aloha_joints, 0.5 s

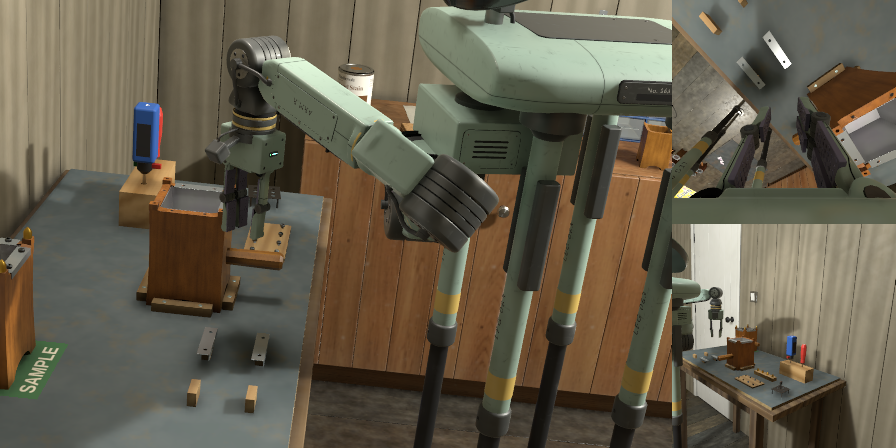R joints -81 110 55 130 52 101 -97, 511 36 206, 1 0 -100, 62 -79 0, 33. Torso joints 618. Base. Camera 743 1423 816, -24 -89 -39, -97 21 10
[-1.406, 1.917, 0.958, 2.263, 0.908, 1.768, -1.699, 0.28, 0.618, 0.000, 0.000, 0.000]

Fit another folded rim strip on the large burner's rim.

[-1.586, 1.845, 1.098, 2.384, 1.036, 1.671, -1.919, 0.28, 0.618, 0.000, 0.000, 0.000]
